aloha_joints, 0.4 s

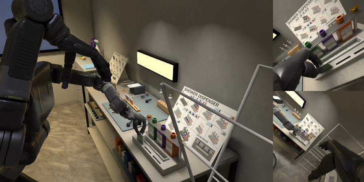R joints 107 67 -38 103 -75 116 -162, 322 -344 548, 0 0 -100, 89 45 0, 96, tips 15 -12 123, 21 106 124, 4 106 125, -13 107 122, -28 104 102. L joints 72 18 -88 93 32 -92 99, 522 43 100, 4 0 -100, -92 -38 -4, 1, tips 15 -39 124, 23 -54 126, 6 -55 125, -10 -43 56, -22 -42 51. Torso joints 306. Base. Camera 410 -915 736, 10 92 -37, 99 -11 -2
[1.251, 0.313, -1.543, 1.624, 0.557, -1.598, 1.725, 0.01, 0.015, -0.039, 0.124, 0.023, -0.054, 0.126, 0.006, -0.055, 0.125, -0.010, -0.043, 0.056, -0.022, -0.042, 0.051, 1.869, 1.169, -0.672, 1.798, -1.312, 2.017, -2.821, 1.00, 0.015, -0.012, 0.123, 0.021, 0.106, 0.124, 0.004, 0.106, 0.125, -0.013, 0.107, 0.122, -0.028, 0.104, 0.102, 0.306, 0.000, 0.000, 0.000]

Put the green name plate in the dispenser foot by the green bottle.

[1.237, 0.313, -1.549, 1.615, 0.543, -1.585, 1.729, 0.00, 0.016, -0.050, 0.120, 0.022, -0.047, 0.123, 0.006, -0.049, 0.122, -0.010, -0.043, 0.056, -0.021, -0.041, 0.052, 1.869, 1.169, -0.672, 1.798, -1.312, 2.017, -2.821, 1.00, 0.015, -0.012, 0.123, 0.021, 0.106, 0.124, 0.004, 0.106, 0.125, -0.013, 0.107, 0.122, -0.028, 0.104, 0.102, 0.306, 0.000, 0.000, 0.000]
